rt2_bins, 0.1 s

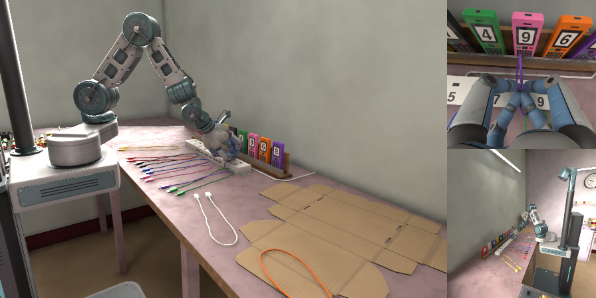R 598 -37 53, 65 0 -76, -50 -74 -44, 9, tips 0 -20 154, 18 0 154, 0 7 151, -9 0 151. Base. Camera -41 -921 416, 54 79 -30, 83 -56 1

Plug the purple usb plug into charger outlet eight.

0 127 128 130 128 128 128 255 128 128 128 128 128 128 128 128 128 128 128 128 128 128 128
